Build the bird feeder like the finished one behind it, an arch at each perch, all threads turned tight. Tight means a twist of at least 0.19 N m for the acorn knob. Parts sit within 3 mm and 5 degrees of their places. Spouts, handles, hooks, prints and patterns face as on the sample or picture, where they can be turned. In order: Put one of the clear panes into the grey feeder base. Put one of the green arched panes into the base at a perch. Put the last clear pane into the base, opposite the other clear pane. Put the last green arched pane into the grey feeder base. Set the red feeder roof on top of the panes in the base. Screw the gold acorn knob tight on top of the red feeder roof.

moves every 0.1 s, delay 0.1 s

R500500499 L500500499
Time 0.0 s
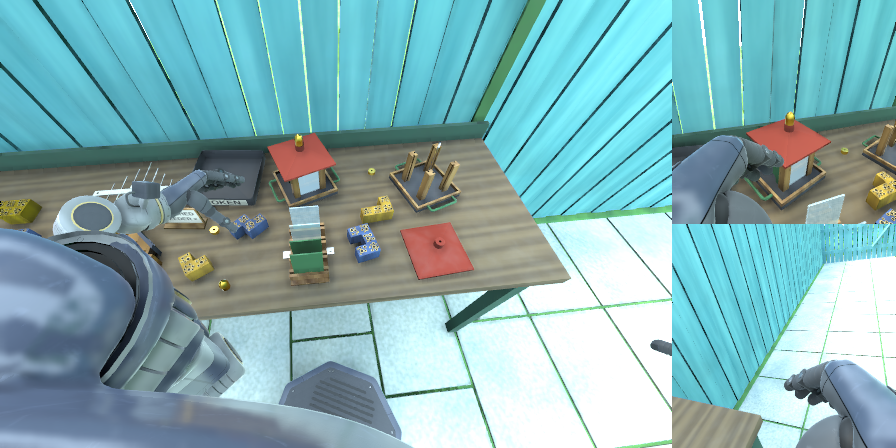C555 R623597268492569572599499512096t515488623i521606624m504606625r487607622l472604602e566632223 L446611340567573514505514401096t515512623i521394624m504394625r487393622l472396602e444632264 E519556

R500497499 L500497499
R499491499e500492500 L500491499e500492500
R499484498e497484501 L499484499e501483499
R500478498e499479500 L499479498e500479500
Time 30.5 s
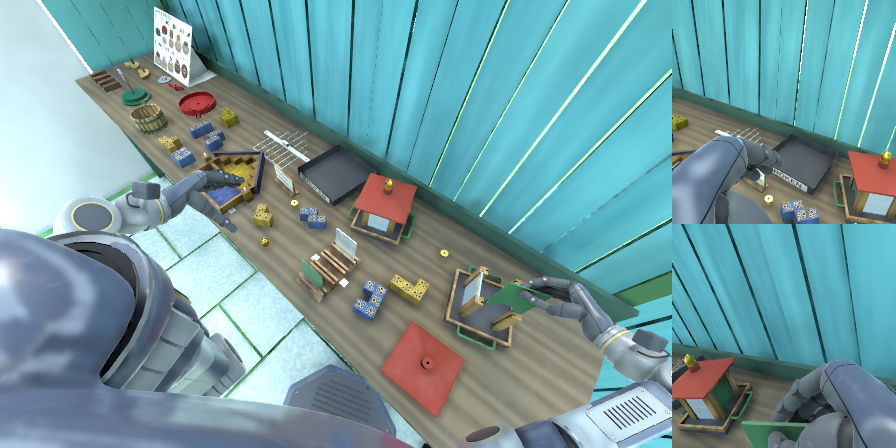C555 R605644302430557542546491588000t516543622i522557623m505557623r488560622l473574610e559633230 L446611340567573514504514401096t515512623i521394624m504394625r487393622l472396602e445632264 E519556

R498506498502502499500
hold
hold
R500500499
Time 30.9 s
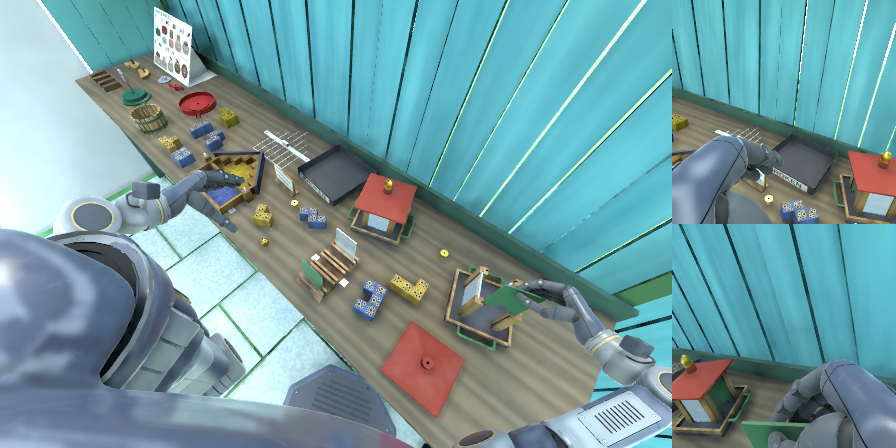C555 R604647302432557546548489587000t516543622i522557623m505557623r488560622l473574610e557633229 L446611340567573514504514401096t515512623i521394624m504394625r487393622l472396602e445632264 E519556

hold
hold
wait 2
R500500499501501501500
R500501499
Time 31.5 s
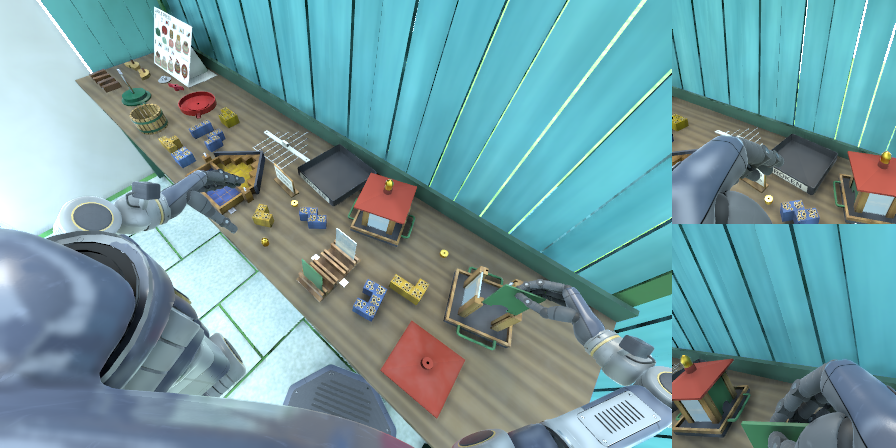C555 R604647302431557546548489587000t516543622i522557623m505557623r488560622l473574610e557633229 L446611340567573514504514401096t515512623i521394624m504394625r487393622l472396602e445632264 E519556

R499502499500500500500
R499502499
R500504499
R500505499
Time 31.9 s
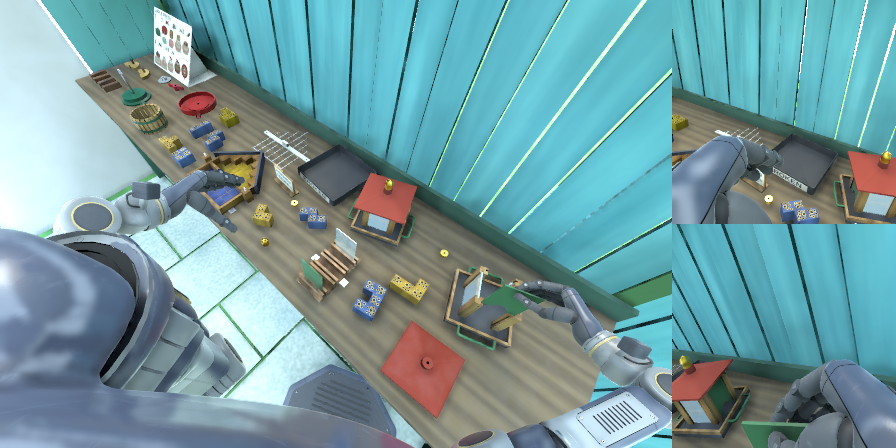C555 R604648302431556546549489587000t516543622i522557623m505557623r488560622l473574610e557633229 L446611340567573514504514401096t515512623i521394624m504394625r487393622l472396602e445632264 E519556

R500503499
hold
hold
R500512499
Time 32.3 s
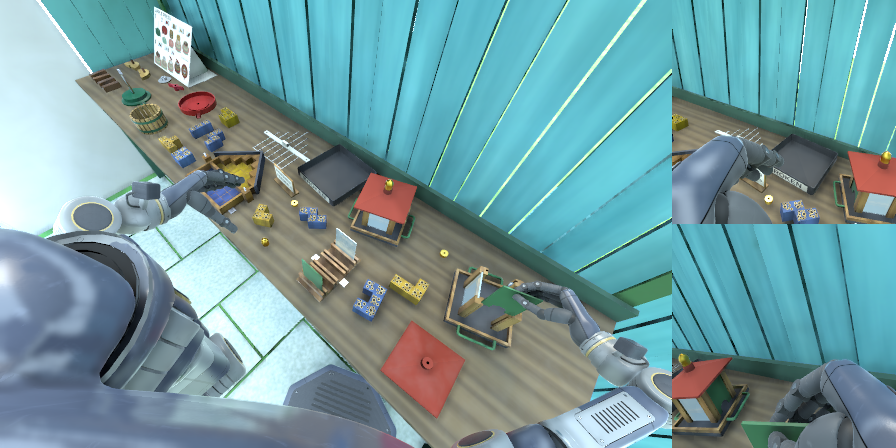C555 R604649302431556546549488587000t516543622i522557623m505557623r488560622l473574610e556633229 L446611340567573514504514401096t515512623i521394624m504394625r487393622l472396602e445632264 E519556

R500526499
R499534499
R500538499
R500537499
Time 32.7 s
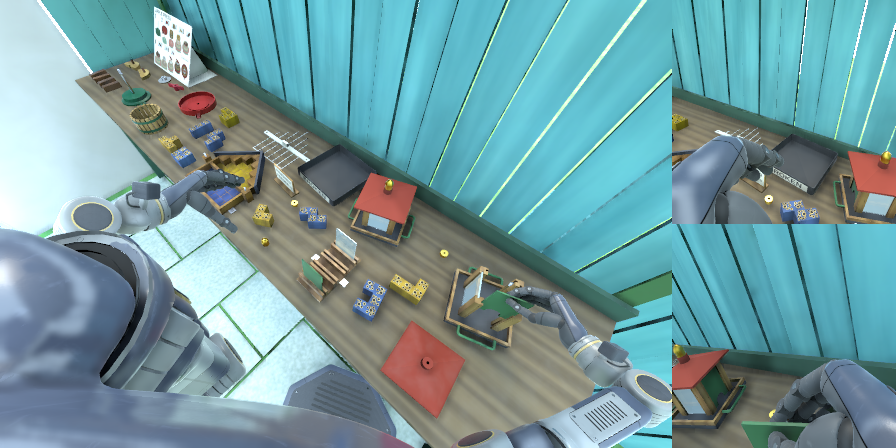C555 R604659302431556546549488587000t516543622i522557623m505557623r488560622l473574610e556633229 L446611340567573514504514401096t515512623i521394624m504394625r487393622l472396602e445632264 E519556

R500534499
R500527499
R500519499e505500498
R500512499
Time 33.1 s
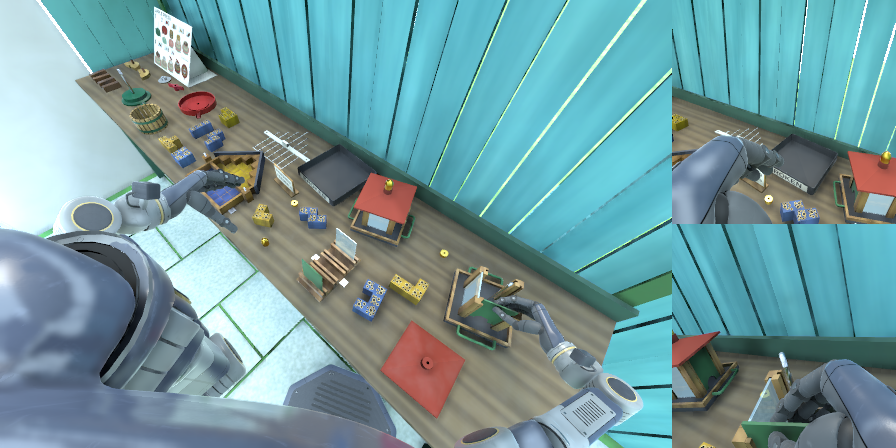C555 R604674302431556546549488587000t516543622i522557623m505557623r488560622l473574610e559633230 L446611340567573514504514401096t515512623i521394624m504394625r487393622l472396602e445632264 E519556

R500507499
R499503499
hold
hold
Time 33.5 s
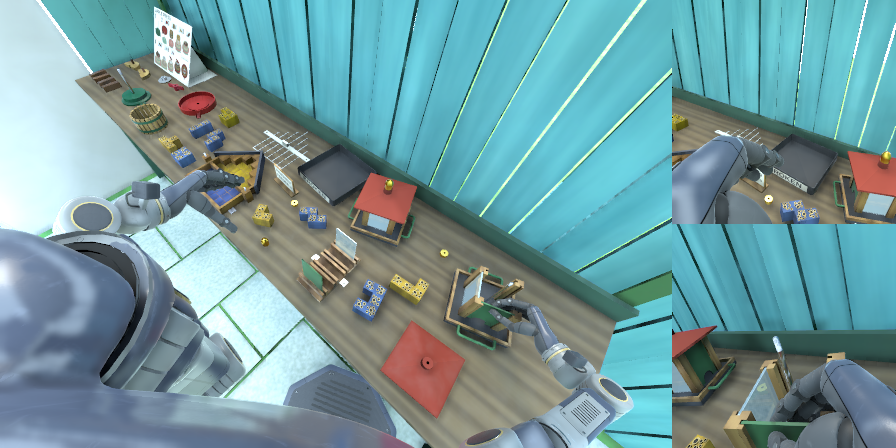C555 R604678302431556546549488587000t517543622i522557623m505557623r488560622l473574610e560633230 L446611340567573514504514401096t515512623i521394624m504394625r487393622l472396602e445632264 E519556

hold
Rt498495500i499502500m500503500r500502500l500503499
Rm501503500
Rt499494501i499502500
Rt499494501i500502500m500503500l500501500
Rt499494502i500504501m499504501
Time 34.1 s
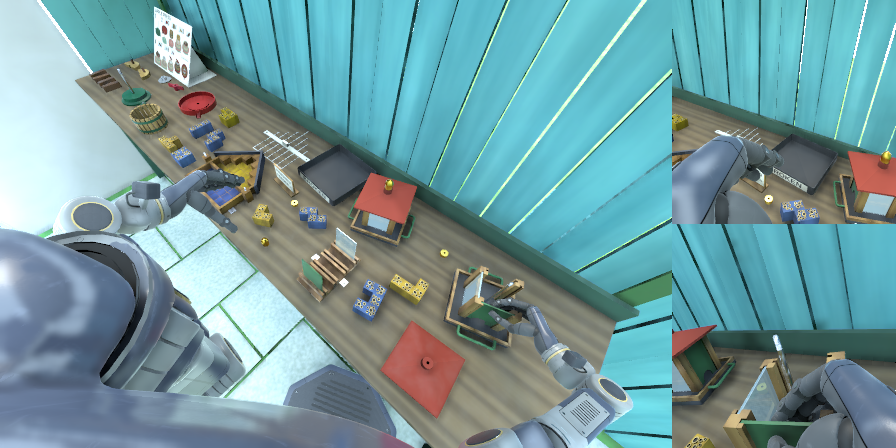C555 R604678302431556546549488587006t515538622i521559623m505559623r488562622l473576609e560633229 L446611340567573513504514401096t515512623i521394624m504394625r487393622l472396602e445632264 E519556

Rt499495501i500503501
Rt499496501i500500501m499501501
Rt499497501
Rm500499501
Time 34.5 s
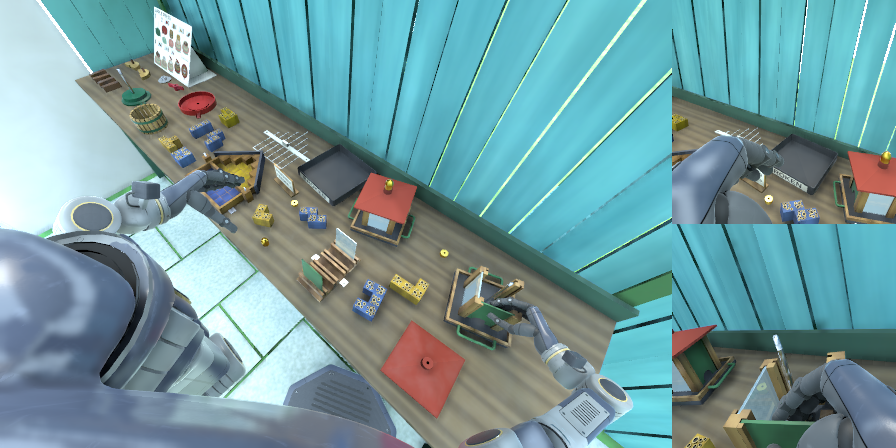C555 R604678302431556546549488587016t514532623i521562624m504563624r488562622l472577609e560633230 L446611340567573514504514401096t515512623i521394624m504394625r487393622l472396602e445632264 E519556

Rt499498501
hold
hold
R500491499t502501500i500502501m500501500r500502500l500490500
R500480499
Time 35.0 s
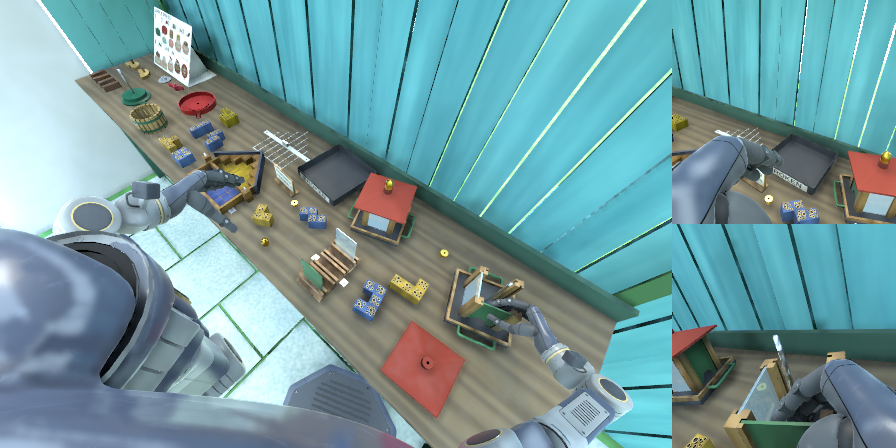C555 R604678302431556546549489587017t513529625i521561624m504562625r488562622l472576609e560633229 L446611340567573514504514401096t515512623i521394624m504394625r487393622l472396602e444632264 E519556

R498465500i500502501l500491500
R497453502500501500500
R493448506499502501500
R488448511499502502500
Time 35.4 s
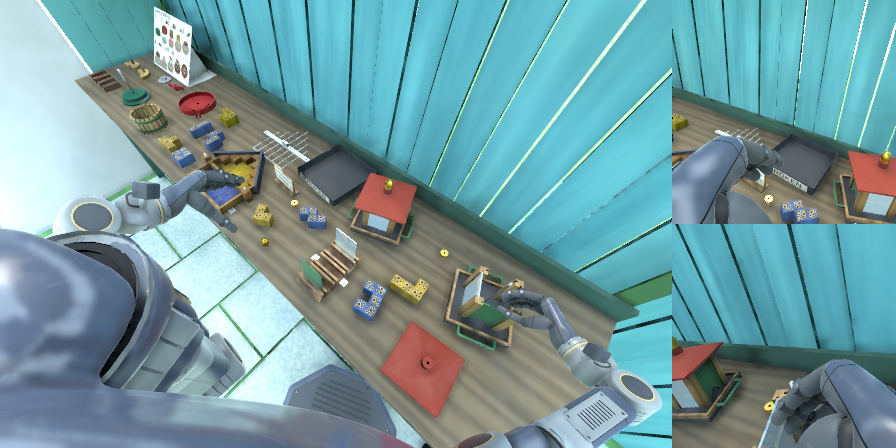C555 R604661303432557547550489586018t515530624i521563626m504563625r488564622l472566609e556633228 L446611340567573514504514401096t515512623i521394624m504394625r487393622l472396602e444632264 E519556

R482453519499502501500
R476460526499503501500
R470468531499503502500
R466475534499503502500
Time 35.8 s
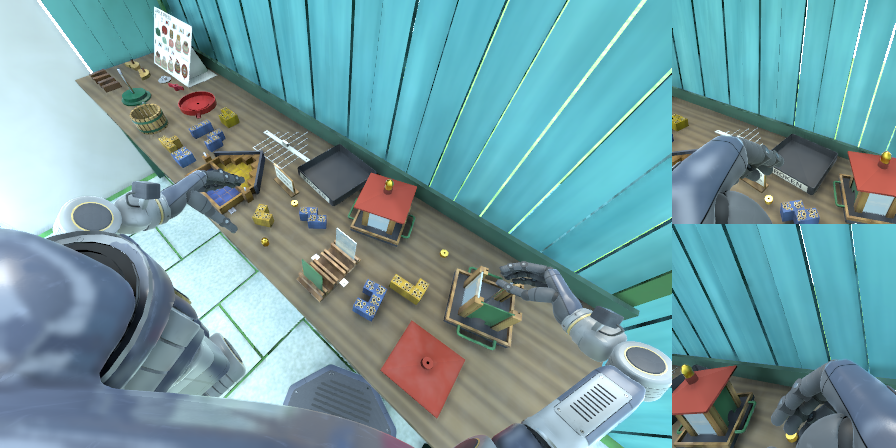C555 R595641313433557548553492584018t515530624i521563626m504563625r488564622l472566609e552633226 L446611340567573514505514401096t515512623i521394624m504394625r487393622l472396602e445632264 E519556

R463483535499503502500
R460489535499503501500
R458495533499503501500
R457500531499503501500
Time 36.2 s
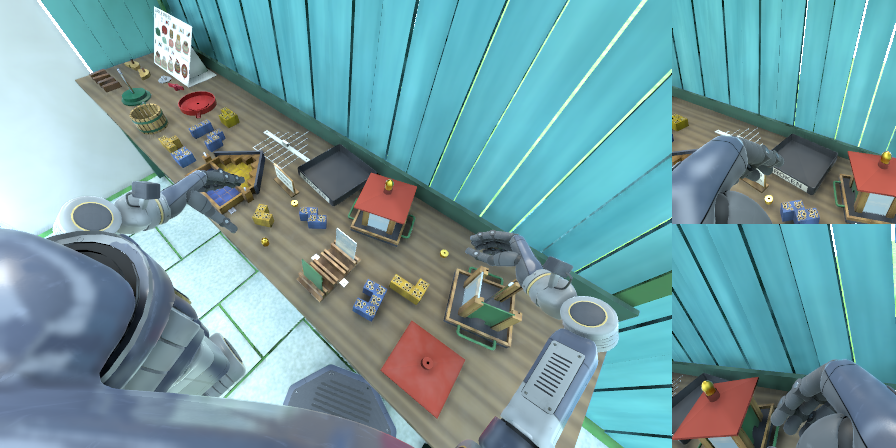C555 R578635329434557549557495582018t515530624i521563626m504563625r488564622l472566609e551633224 L446611340567573514505514401096t515512623i521394624m504394625r487393622l472396602e445632264 E519556

R456504530499503501500
R454507528499503502500
R453510525499504502500
R453512523499504501500
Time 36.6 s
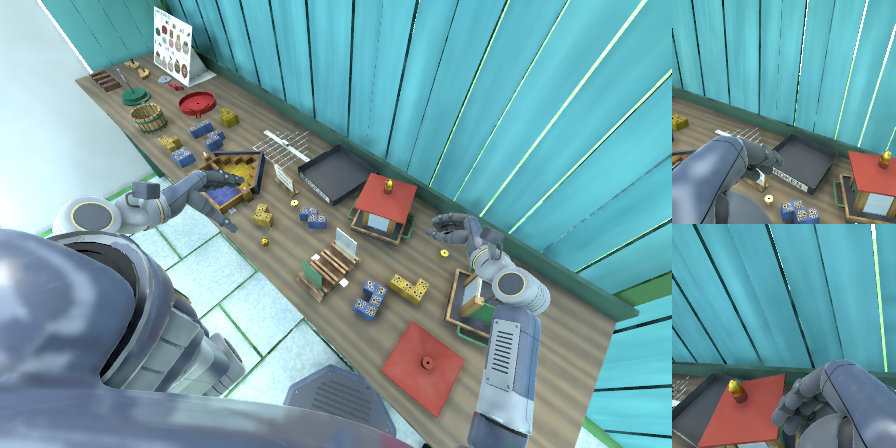C555 R558637342435556551561498580018t515530624i521563626m504563625r488564622l472566609e552633224 L446611340567573514505514401096t515512623i521394624m504394625r487393622l472396602e445632264 E519556

R453514520499503501500
R453517518499503501500
R453520516498503501500
R452521514498503501500
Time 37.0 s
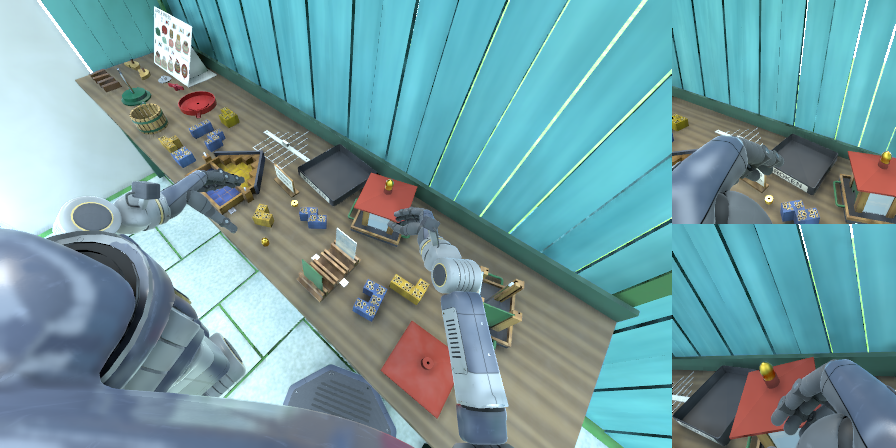C555 R537645352437557553564500577018t515530624i521563626m504563625r488564622l472566609e556633227 L446611340567573514505514401096t515512623i521394624m504394625r487393622l472396602e445632264 E519556

R453523512499504502500
R455526510499504502500
R459530508499503501500
R466532507499503501500
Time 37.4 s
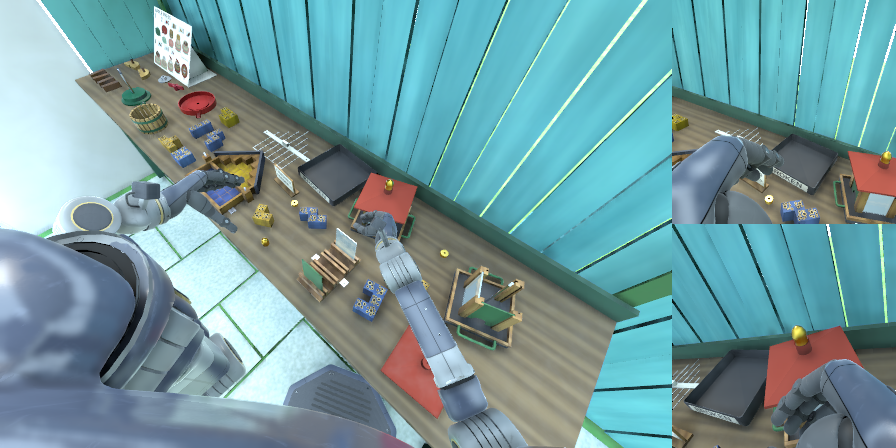C555 R516656358438557554567503574018t515530624i521563626m504563625r488564622l472566609e557632235 L446611340567573514505514401096t515512623i521394624m504394625r487393622l472396602e445632264 E519556

R479528504
R492520501
R499510498
R501502498
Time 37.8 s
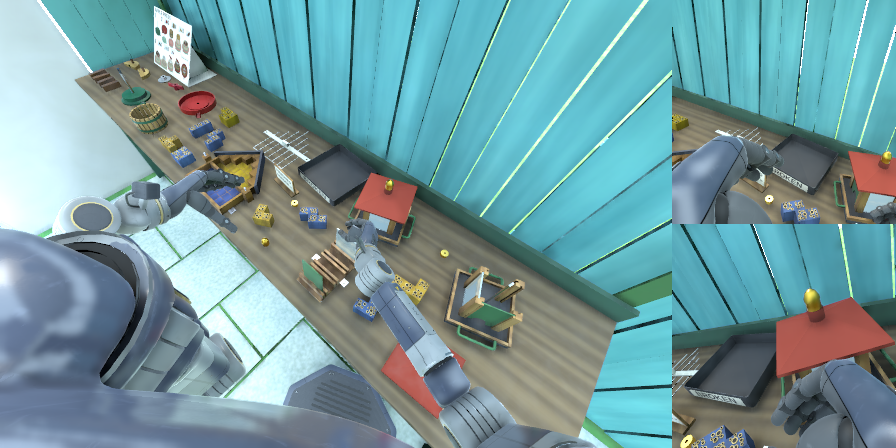C555 R508667360439557555569504572018t515530624i521563626m504563625r488564622l472566609e556631242 L446611340567573513505514401096t515512623i521394624m504394625r487393622l472396602e445632264 E519556

hold
hold
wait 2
R502499499
hold
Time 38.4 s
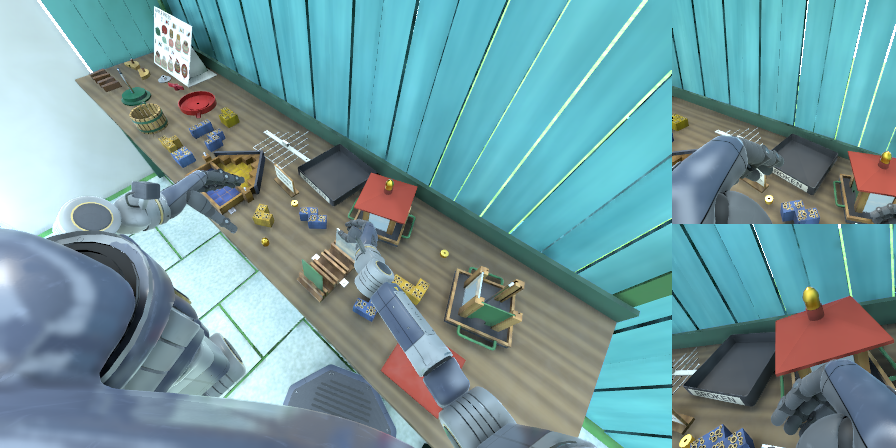C555 R508668360439557555569504572018t515530624i521563626m504563625r488564622l472566609e555631242 L446611340567573513505514401096t515512623i521394624m504394625r487393622l472396602e445632264 E519556

hold
R501499499
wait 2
R501506499t500503500i500498500m500499500r500498500l500498500e503499503
R501513499t501507498i500496499m500498499
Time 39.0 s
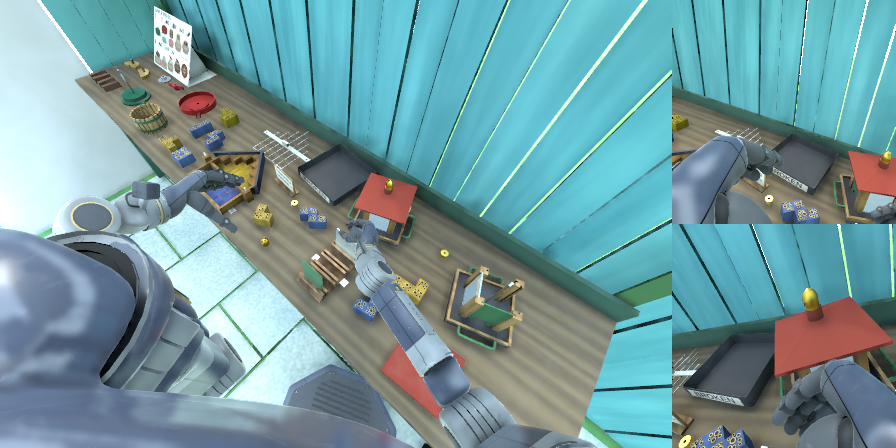C555 R508668360439557555569504572018t515530624i521563626m504563625r488564622l472566609e555631242 L446611340567573513505514401096t515512623i521394624m504394625r487393622l472396602e445632264 E519556

R501519499t500502500i500498500m500499500
R500522498m500499500
R501518498
R500511498
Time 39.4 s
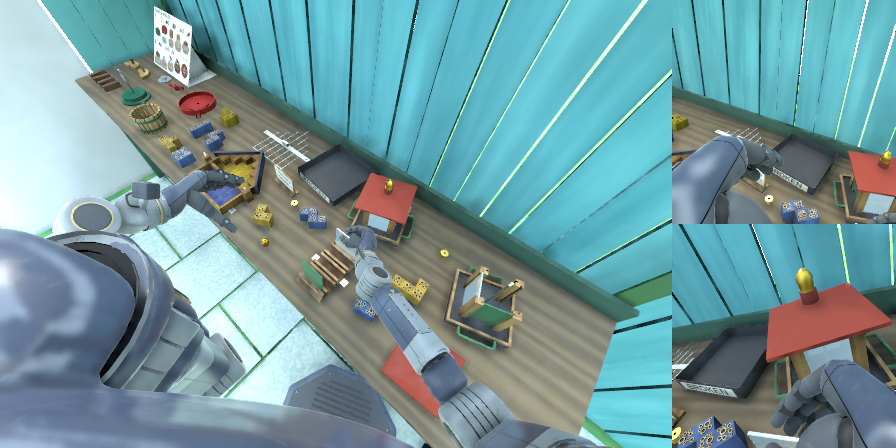C555 R508677360439557555569504572013t515533624i521561626m504562625r488562622l472564609e555631244 L446611340567573513505514401096t515512623i521394624m504394625r487393622l472396602e445632264 E519556

R500505498
hold
hold
Rt500505500i501498500m500497500r500498500l500504500
Rt502512496i501495498m500495497l500505500
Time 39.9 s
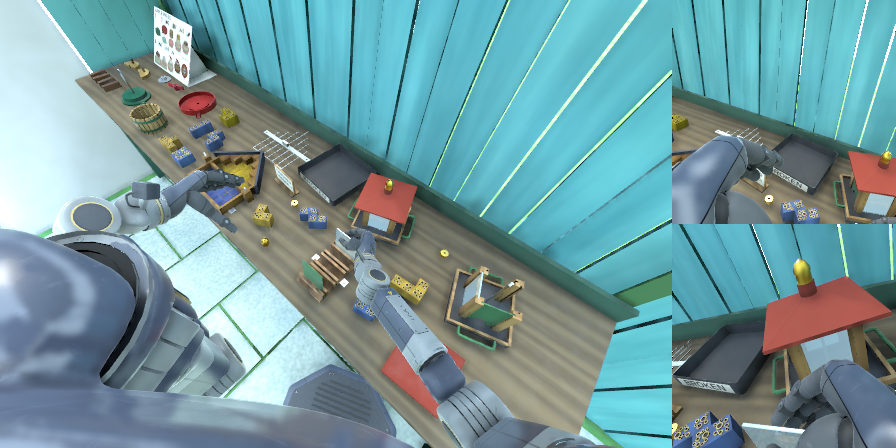C555 R508679359439557555569504572013t515533624i521561626m504561625r488562622l472564609e555631244 L446611340567573513505514401096t515512623i521394624m504394625r487393622l472396602e445632264 E519556

Rt502512496i500495498m500495498
Rt502512495i500495498m500495497l500505500
Rt502511495i500495498m500495497l500505500
Rt501512495l500505500
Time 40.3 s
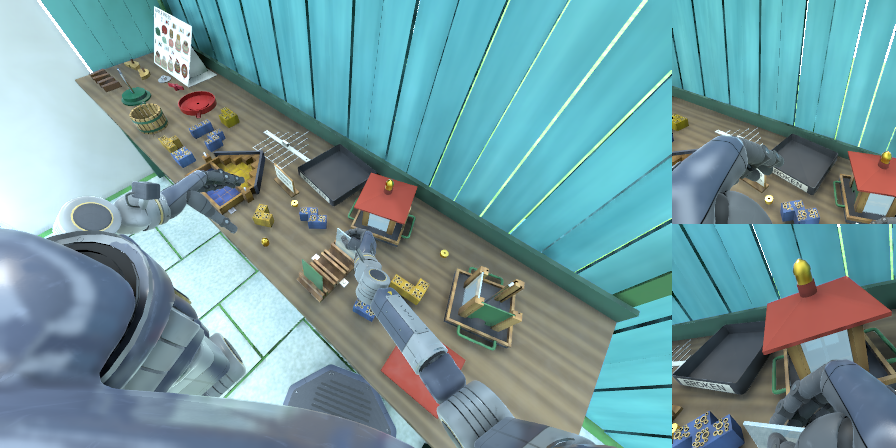C555 R508679359439557555569504572000t517542622i522557624m504557623r488560622l472570609e555631244 L446611340567573513505514401096t515512623i521394624m504394625r487393622l472396602e445632264 E519556

Rm500496498l500505500
Ri499495498
hold
hold
R501491499
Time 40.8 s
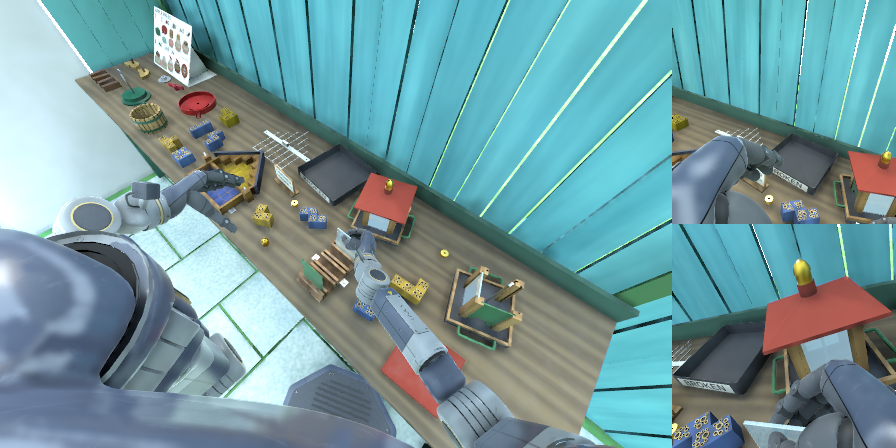C555 R508679359439557555569504572000t516543621i522557624m504557623r488560622l472576609e555631244 L446611340567573513505514401096t515512623i521394624m504394625r487393622l472396602e445632264 E519556

R502481498500501500500
R509470495500503500500
R518463490500506499500
R528461485500510499500
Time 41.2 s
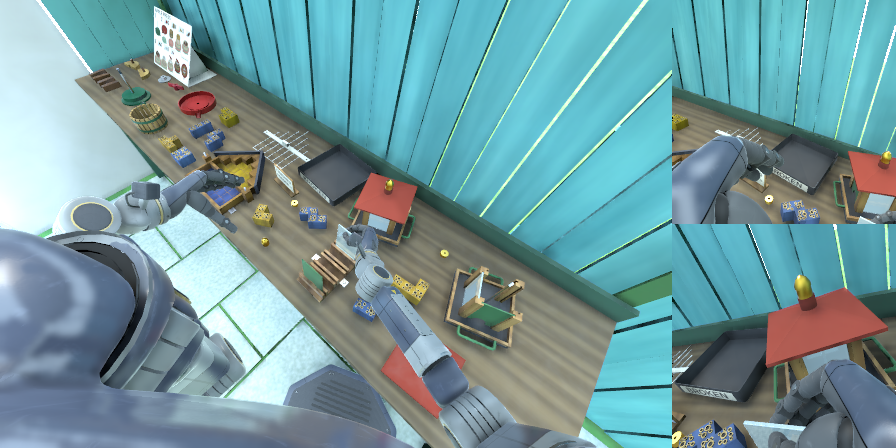C555 R510671359440557556571504571000t516543621i522558624m504557623r488560622l472576609e556631241 L446611340567573513504514401096t515512623i521394624m504394625r487393622l472396602e445632264 E519556

R535463482501513499500
R540467480501515498500
R542470479501515498500
R543472479501515498500
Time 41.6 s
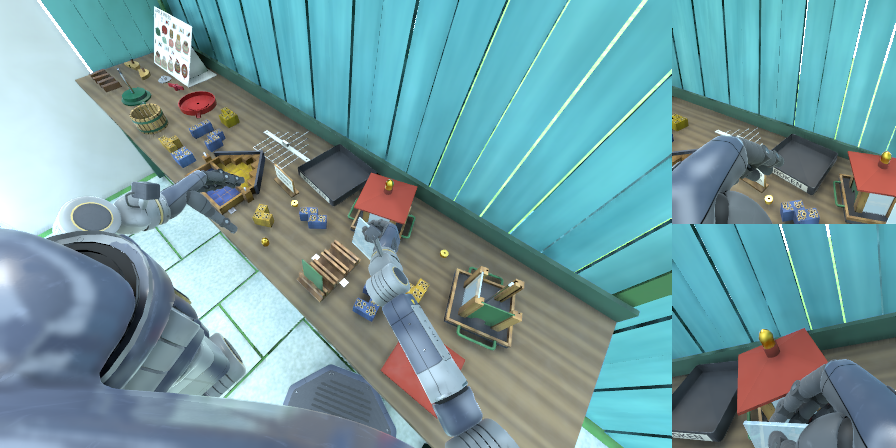C555 R524655352453558566582502557000t516543621i522558624m504557623r488560622l472576609e556633230 L446611340567573513504514401096t515512623i521394624m504394625r487393622l472396602e445632264 E519556

R544473479500515498500
R545475479500515498500
R545476479501515498500
R545478478501516498500
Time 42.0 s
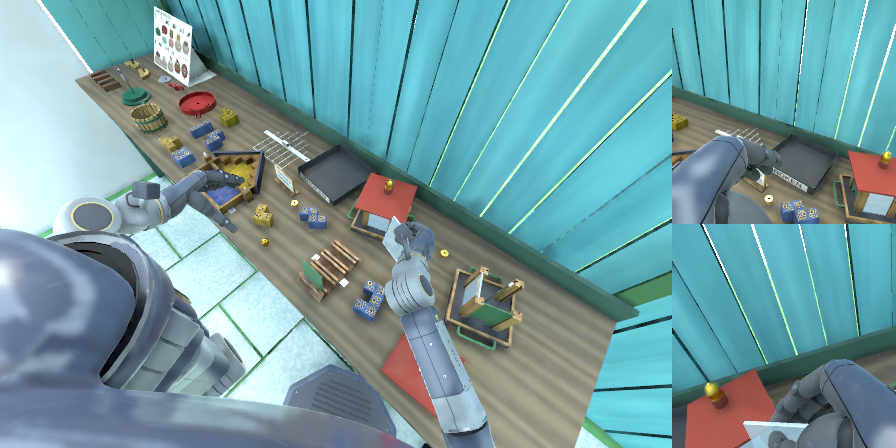C555 R544643343470559575593499537000t516543621i522558624m504557623r488560622l472576609e554633221 L446611340567573513504514401096t515512623i521394624m504394625r487393622l472396602e445632264 E519556

R546479478501516498500
R546480478501515498500
R546482478500515497500
R546483478500515497500
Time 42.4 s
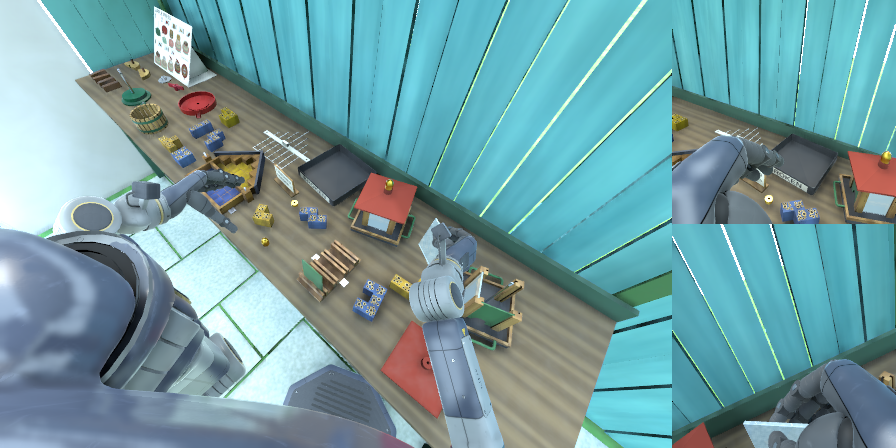C555 R565634334490559580599497514000t516543621i522558624m504557623r488560622l472576609e553632215 L446611340567573513504514401096t515512623i521394624m504394625r487393622l472396602e445632264 E519556

R547485478501515498500
R548488478501515498500
R548490478501515498500
R548493477500515498500
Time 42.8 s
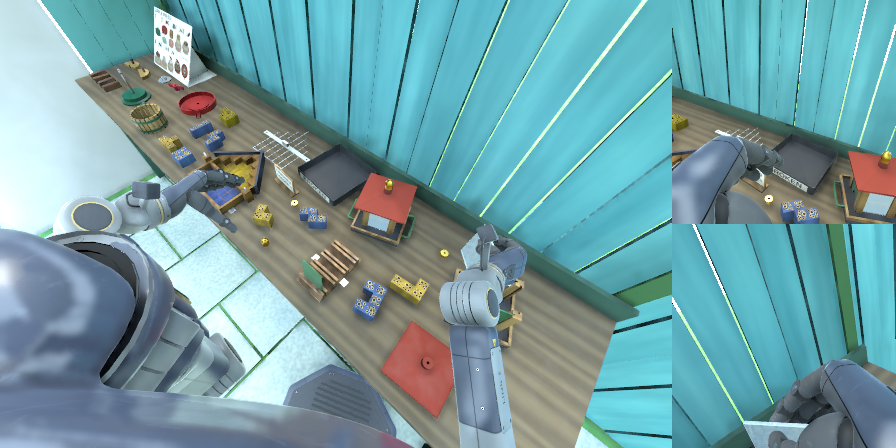C555 R586628324511558580599493492000t516543621i522558624m504557623r488560622l472576609e551632213 L446611340567573513504514401096t515512623i521394624m504394625r487393622l472396602e445632264 E519556

R548498477500515498500
R547505478501515498500
R545514479501515498500
R537526483500514498500
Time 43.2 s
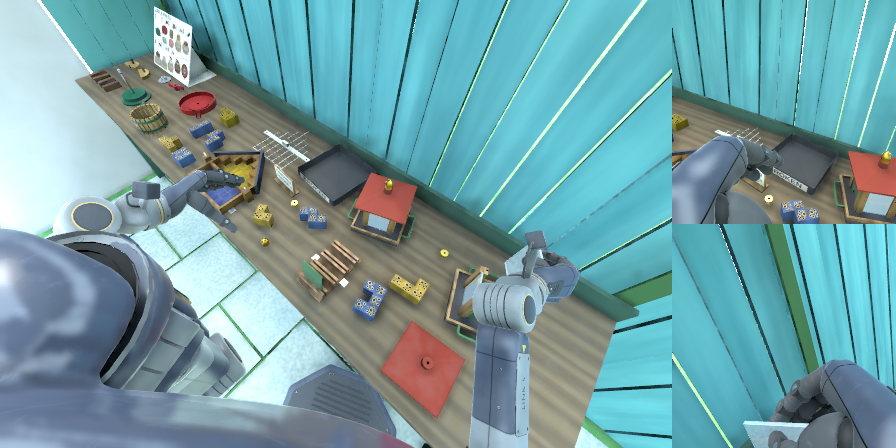C555 R608627315531557576595490469000t516543621i522558624m504557623r488560622l472576609e549632214 L446611340567573514504514401096t515512623i521394624m504394625r487393622l472396602e445632264 E519556

R527536487500512498500
R514532492500508499500
R504523497
R500511499
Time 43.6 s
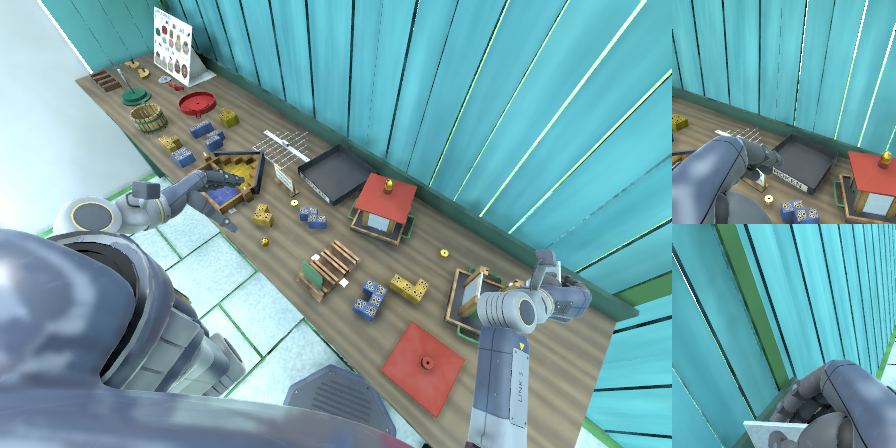C555 R621640309545556569588488453000t517543621i522558624m504557623r488560622l472576609e547632214 L446611340567573513504514401096t515512623i521394624m504394625r487393622l472396602e445632264 E519556

hold
hold
R500500499
hold
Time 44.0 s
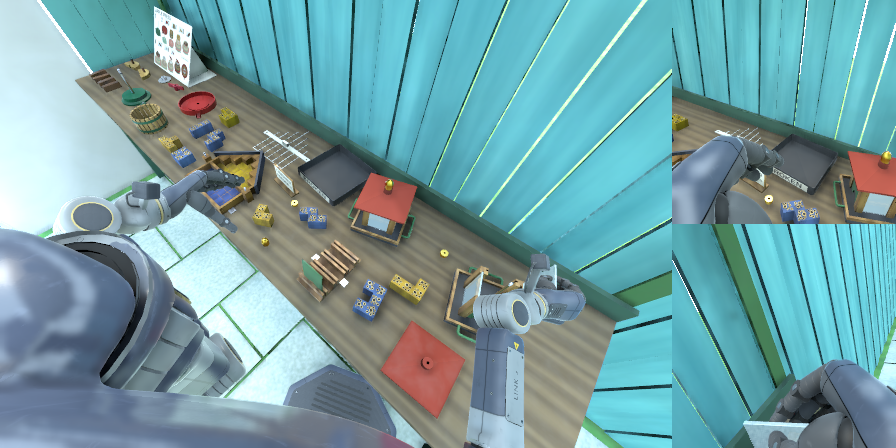C555 R621643309545557569587488453000t517543621i522558624m504557623r488560622l472576609e547632214 L446611340567573514504514401096t515512623i521394624m504394625r487393622l472396602e445632264 E519556

R500503500500500499500
R499506500500501498500
R499507500499501498500
R499505500
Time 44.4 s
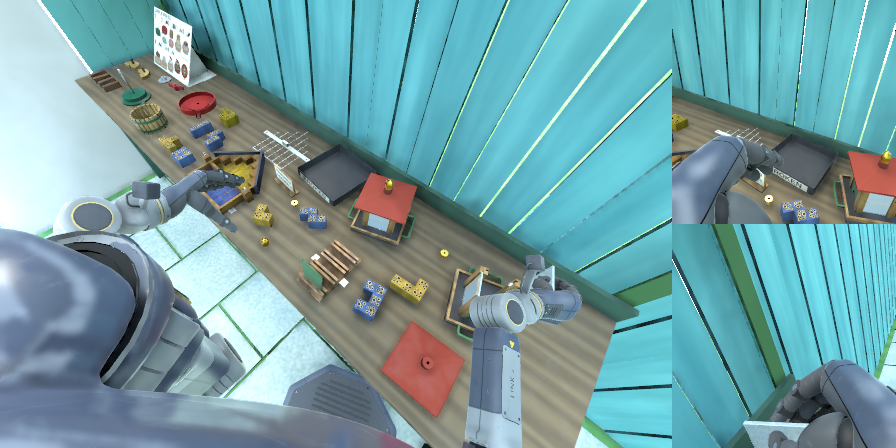C555 R621645309547556569587486452000t517543621i522558624m504557623r488560622l472576609e548632214 L446611340567573513504514401096t515512623i521394624m504394625r487393622l472396602e445632264 E519556

R500502500
hold
hold
hold
hold
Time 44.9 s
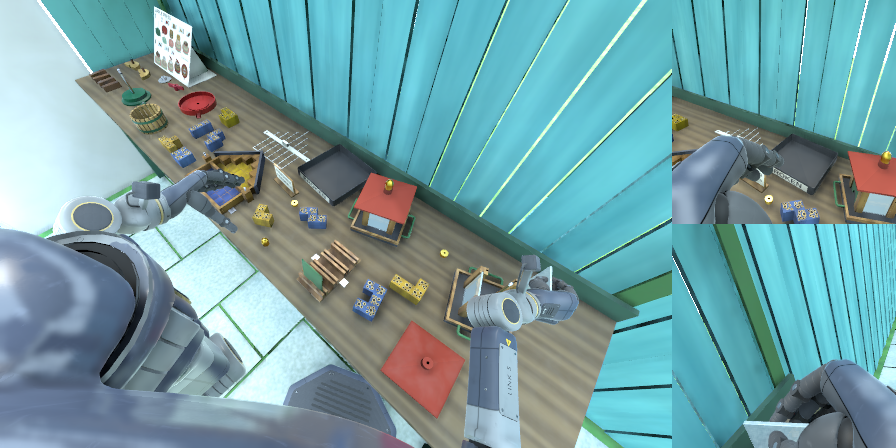C555 R621646309547556568587486452000t517543621i522558624m504557623r488560622l472576609e548632214 L446611340567573514504514401096t515512623i521394624m504394625r487393622l472396602e445632264 E519556

hold
R499500498
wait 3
R500500499500500499500
hold
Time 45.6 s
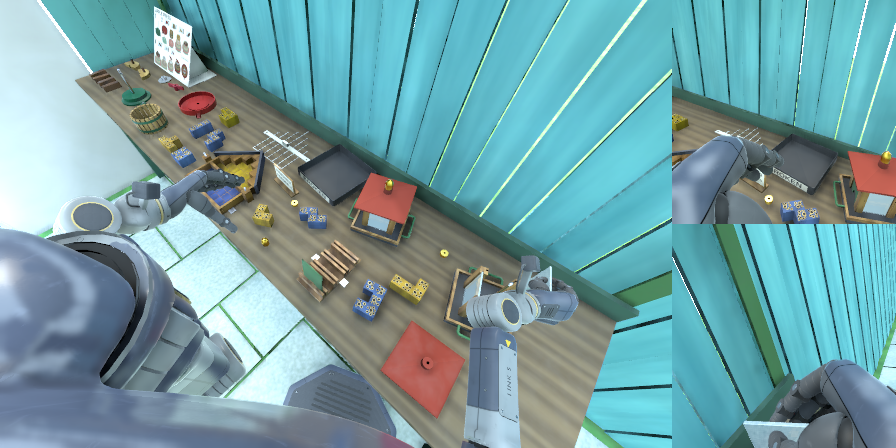C555 R621646309547556568587486452000t517543621i522558624m504557623r488560622l472576609e548632214 L446611340567573514504514401096t515512623i521394624m504394625r487393622l472396602e445632264 E519556

hold
R500501499
R500502499
R500502499
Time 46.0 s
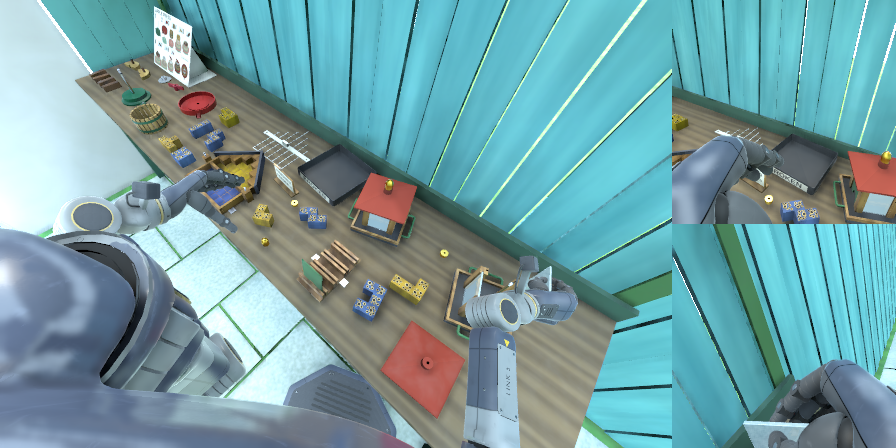C555 R621647309547556568587485452000t517543621i522558624m504557623r488560622l472576609e548632214 L446611340567573514504514401096t515512623i521394624m504394625r487393622l472396602e445632264 E519556

R500504499
R500505499
R500503499
hold
